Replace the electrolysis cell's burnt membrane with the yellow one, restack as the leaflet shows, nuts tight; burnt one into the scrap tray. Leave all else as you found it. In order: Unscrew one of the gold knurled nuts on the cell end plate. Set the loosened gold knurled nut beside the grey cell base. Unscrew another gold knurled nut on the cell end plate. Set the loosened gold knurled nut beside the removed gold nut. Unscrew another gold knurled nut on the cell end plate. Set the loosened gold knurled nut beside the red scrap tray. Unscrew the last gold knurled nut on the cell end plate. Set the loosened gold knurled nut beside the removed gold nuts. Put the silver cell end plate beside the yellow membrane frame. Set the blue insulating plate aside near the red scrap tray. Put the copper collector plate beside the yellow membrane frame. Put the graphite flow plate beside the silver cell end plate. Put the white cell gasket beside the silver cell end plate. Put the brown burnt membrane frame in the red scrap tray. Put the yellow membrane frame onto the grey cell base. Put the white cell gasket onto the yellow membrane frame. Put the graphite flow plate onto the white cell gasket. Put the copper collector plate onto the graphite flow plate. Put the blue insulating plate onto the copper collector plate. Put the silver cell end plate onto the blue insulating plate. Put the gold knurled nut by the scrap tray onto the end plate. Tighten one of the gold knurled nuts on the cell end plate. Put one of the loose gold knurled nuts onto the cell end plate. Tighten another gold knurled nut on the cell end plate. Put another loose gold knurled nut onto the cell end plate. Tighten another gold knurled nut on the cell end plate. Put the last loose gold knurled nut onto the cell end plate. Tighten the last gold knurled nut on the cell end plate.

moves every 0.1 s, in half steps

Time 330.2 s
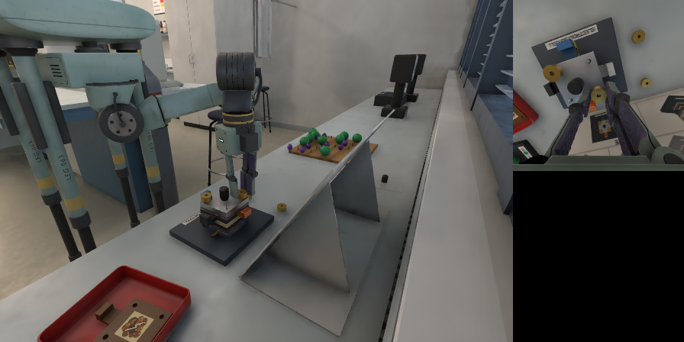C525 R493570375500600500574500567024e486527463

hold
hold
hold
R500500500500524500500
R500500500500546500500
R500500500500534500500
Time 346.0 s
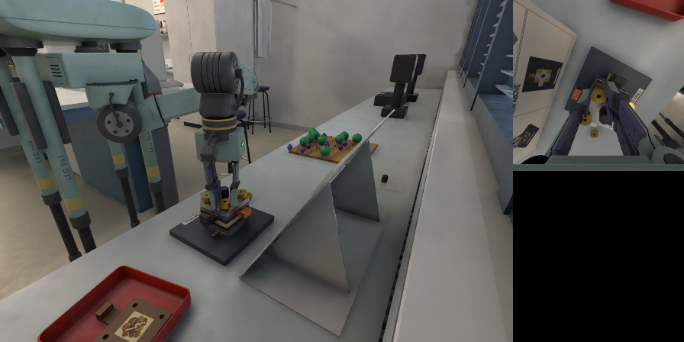C525 R485570364500600499401500515024e490525453

hold
R500502500500450500510
R500502500500400500505
R500502500500384500500
R500498502500380500500
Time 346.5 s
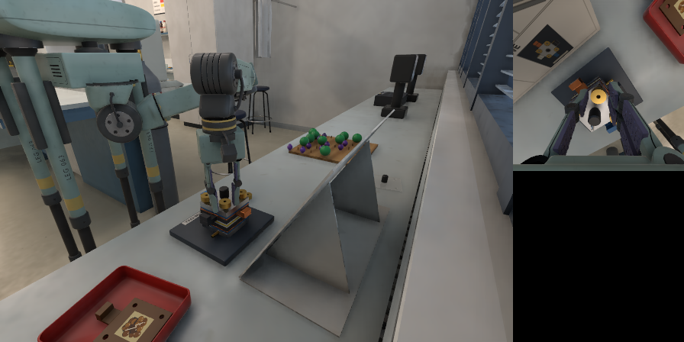C525 R485571364500600499409500458034e488519454

R500498502500380500500
R500498500500382500500
R500500500500382500500e494484499
R500500500500380500500e500500500
R500500500500384502500e502506500
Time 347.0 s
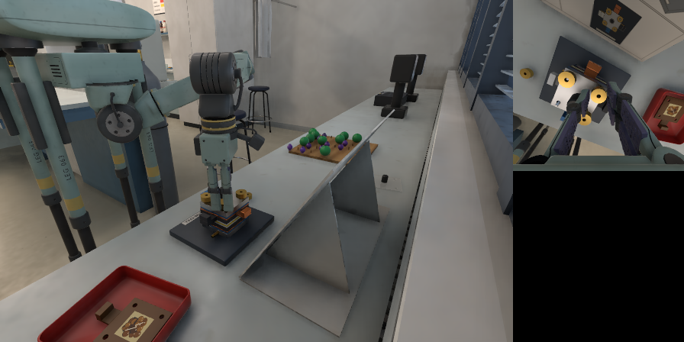C525 R485570364501600500499500400029e485512454

R500498500500382500500e500498500
R500500500500380500500e502504499
R498500500500396500492
R500500500500482500500
R500500500500570500500e511528498
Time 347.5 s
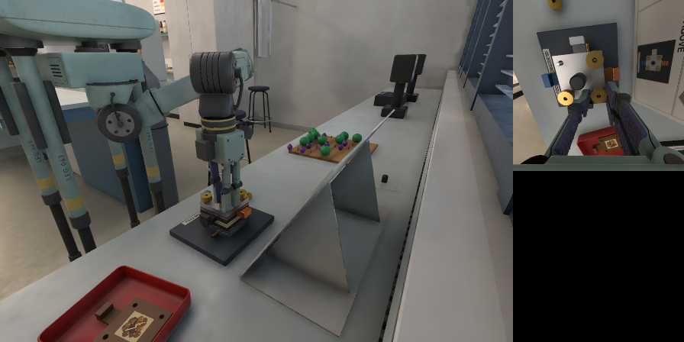C525 R485570364501600500571500430025e485511454

R500502500500612500500
R500502500500618500500
R500502500500618500496e515548495
R500502500500618500500
R500502500500616500500e507524497
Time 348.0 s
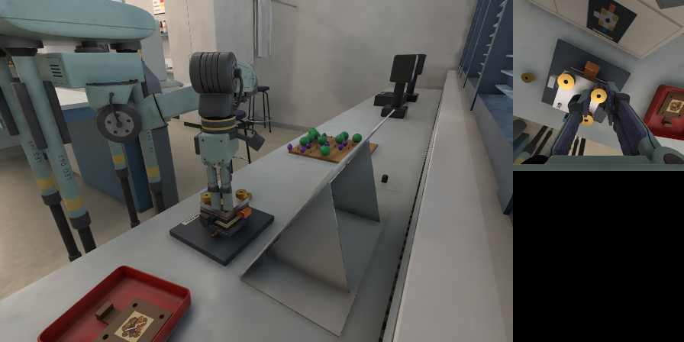C525 R485570364501600500471500404024e489523453

R500502500500618500500e500502502
R500502500500618500500
R500502500500618500500e498494500
R500502500500618500500
R500502500500602500510e500500500
